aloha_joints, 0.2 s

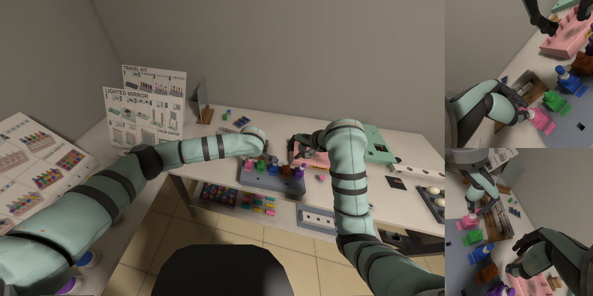R joints 23 24 5 123 73 -128 53, 461 -268 182, 0 0 -100, 99 17 0, 25, tips 12 20 105, 20 58 106, 6 58 106. L joints 72 10 -67 81 59 -92 94, 492 -121 129, 0 0 -100, -96 29 0, 5, tips 13 -30 104, 20 -46 105, 5 -51 105. Torso joints 292. Base. Head 0 45. Camera 114 -1 616, 65 0 -76, 0 -100 0
[1.261, 0.173, -1.177, 1.418, 1.032, -1.608, 1.648, 0.07, 0.013, -0.030, 0.104, 0.020, -0.046, 0.105, 0.005, -0.051, 0.105, 0.408, 0.418, 0.088, 2.144, 1.276, -2.242, 0.933, 0.31, 0.012, 0.020, 0.105, 0.020, 0.058, 0.106, 0.006, 0.058, 0.106, 0.292, 0.000, 0.000, 0.000, 0.001, 0.786]

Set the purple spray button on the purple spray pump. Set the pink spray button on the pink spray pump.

[1.261, 0.175, -1.189, 1.413, 1.026, -1.592, 1.650, 0.00, 0.012, -0.036, 0.103, 0.020, -0.044, 0.105, 0.005, -0.046, 0.103, 0.409, 0.419, 0.088, 2.144, 1.277, -2.243, 0.934, 0.32, 0.012, 0.020, 0.105, 0.020, 0.058, 0.106, 0.006, 0.058, 0.106, 0.291, 0.000, 0.000, 0.000, 0.002, 0.786]
